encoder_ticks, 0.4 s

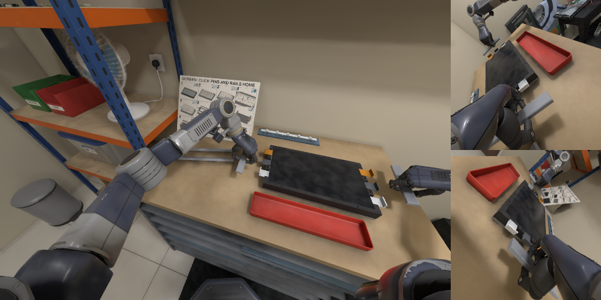R joints 87 77 -62 45 104 -97 -107, 384 -622 50, 25 -8 -97, 49 87 5, 3, tips 18 34 106, 18 60 107, 7 46 63, -10 43 56, -22 41 51. L joints -4 81 -63 43 92 -88 -68, 538 -91 55, 6 9 -99, 37 92 10, 11, tips 17 -28 107, 18 -64 108, 7 -45 63, -10 -43 56, -22 -42 51. Torso joints 493. Base. Camera 117 -5 513, 73 -2 -68, -3 -100 0
3040,2927,1341,2558,3227,940,834,3,18,34,106,18,60,107,7,46,63,-10,43,56,-22,41,51,1997,2965,1335,2540,3089,1050,1279,11,17,-28,107,18,-64,108,7,-45,63,-10,-43,56,-22,-42,51,493,0,0,2048

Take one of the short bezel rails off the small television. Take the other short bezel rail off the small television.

3054,2892,1304,2564,3193,1018,821,1,18,41,102,19,54,104,7,46,63,-10,43,56,-21,42,52,1993,2942,1291,2525,3049,1062,1254,0,17,-35,103,20,-53,103,7,-44,63,-10,-42,56,-22,-41,51,493,0,0,2048
